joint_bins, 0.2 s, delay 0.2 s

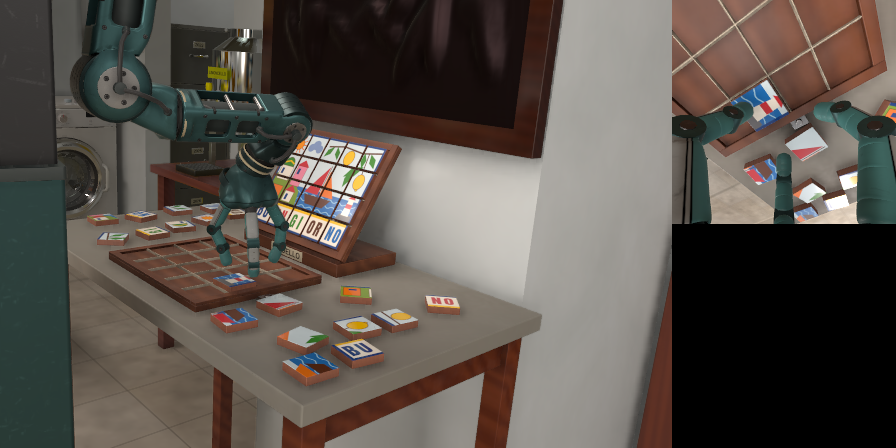R joints 1 -17 105 29 -110 54, 245 42 862, 7 -4 -100, 63 -77 7, 72, tips 0 -45 152, 38 22 153, -38 22 152. Torso joints 841. Base. Camera -206 -912 1195, 52 82 -24, 85 -52 6

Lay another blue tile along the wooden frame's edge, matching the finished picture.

150 140 121 119 129 105 128 128 128 128 128 128 128 128 128 128 128 128 128 128
